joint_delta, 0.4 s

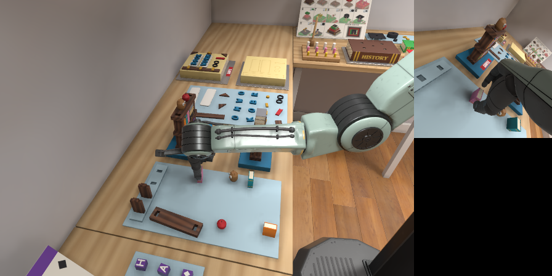R joints -4 30 59 -38 -92 93, 679 -83 65, 0 -2 -100, 2 -100 2, 29, tips 20 23 149, 19 89 150, 8 52 89, -13 48 80. Torso joints 799. Camera 582 487 690, 9 -75 -66, -100 -9 -3

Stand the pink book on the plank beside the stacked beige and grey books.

R500504464500526520494t500505500i500495500m499500500r500500499
